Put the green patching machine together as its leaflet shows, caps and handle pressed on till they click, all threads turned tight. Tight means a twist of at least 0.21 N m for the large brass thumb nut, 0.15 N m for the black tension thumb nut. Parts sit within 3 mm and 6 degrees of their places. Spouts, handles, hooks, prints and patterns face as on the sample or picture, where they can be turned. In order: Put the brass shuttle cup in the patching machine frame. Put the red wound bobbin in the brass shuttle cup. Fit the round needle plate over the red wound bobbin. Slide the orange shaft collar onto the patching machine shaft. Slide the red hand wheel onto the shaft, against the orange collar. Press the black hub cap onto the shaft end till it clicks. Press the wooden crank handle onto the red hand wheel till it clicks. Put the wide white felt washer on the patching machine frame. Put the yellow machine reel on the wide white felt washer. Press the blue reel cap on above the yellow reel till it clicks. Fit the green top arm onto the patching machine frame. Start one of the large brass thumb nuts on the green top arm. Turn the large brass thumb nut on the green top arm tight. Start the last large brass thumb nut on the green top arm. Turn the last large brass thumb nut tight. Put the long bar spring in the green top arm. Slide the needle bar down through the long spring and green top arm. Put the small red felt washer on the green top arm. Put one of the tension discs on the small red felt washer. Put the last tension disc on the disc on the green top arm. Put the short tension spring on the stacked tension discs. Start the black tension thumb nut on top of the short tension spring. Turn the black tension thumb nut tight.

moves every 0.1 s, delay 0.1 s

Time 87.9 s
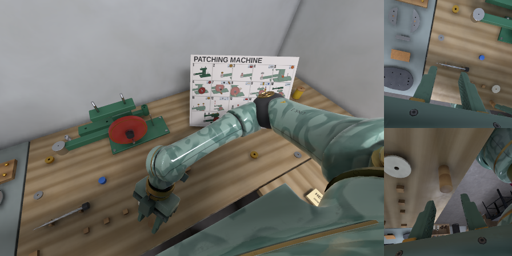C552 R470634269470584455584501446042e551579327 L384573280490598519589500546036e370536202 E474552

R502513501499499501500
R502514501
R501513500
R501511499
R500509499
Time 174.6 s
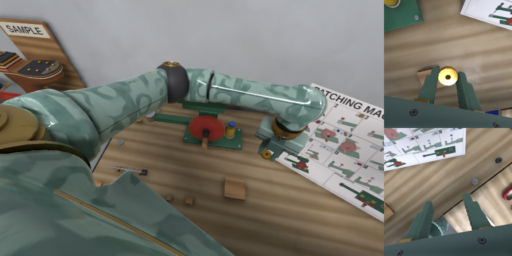C552 R625573262511598518582501442049e628540183 L559616316501600500582499443029e489563333 E536552

B477546514
B478543513
B481537511
B484531509
B488523507
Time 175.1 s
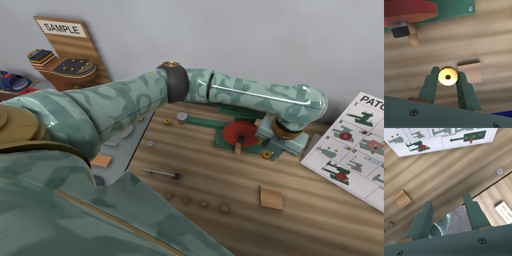C552 R625573262511598518582501442049e629540183 L560616316502600500582499443029e489563333 E536552

B492515505
B497507502
hold
hold
hold
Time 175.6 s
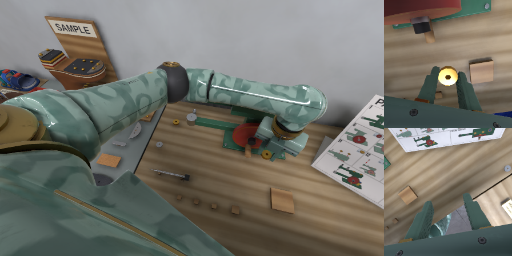C552 R625573262511598518582501442049e628540183 L559616316501600500582499443029e488563333 E536552

hold
L496492506500499500500
L495484513500497500500
L492474521500492500500
L489468526500486500500
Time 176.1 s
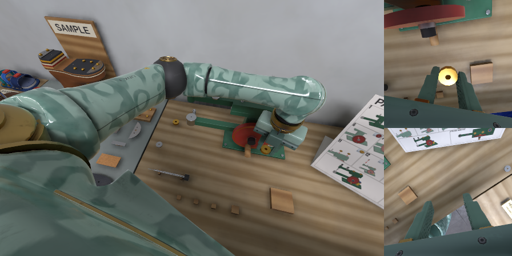C552 R625573262511598518582502442049e628540183 L557610321501600500585499447029e486558336 E536552

L486462531500482500500
L485460535500480501500
L484460537500479501500
L484461538500478500500
L484465537500479500500
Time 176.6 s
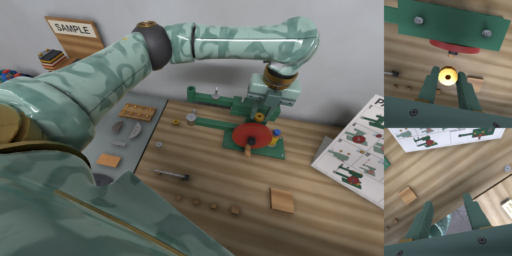C552 R625573262511598518582502442049e628540183 L549590339501600500598499481029e477542343 E536552

L485470535500482500500e487481504
L487480532500486500500e490490503
L489490527500490500500
L492502517500494500500
L496509509
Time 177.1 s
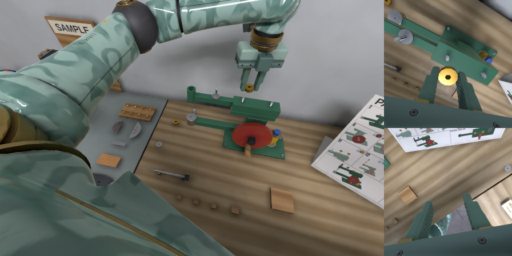C552 R625573262511598518582501442049e628540183 L543582354502600500600498505029e471537344 E536552

L499509503
hold
hold
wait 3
L500499499
L500499498
